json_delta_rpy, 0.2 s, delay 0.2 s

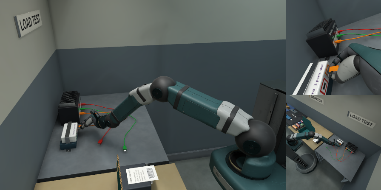R 552 -647 54, 86 -21 -46, -30 -95 -13, 2, tips 9 36 123, 15 61 126, 7 45 63. Base. Camera 580 384 705, -32 -84 -43, -93 36 0

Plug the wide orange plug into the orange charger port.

{"arm": {"grip": 0.00}}
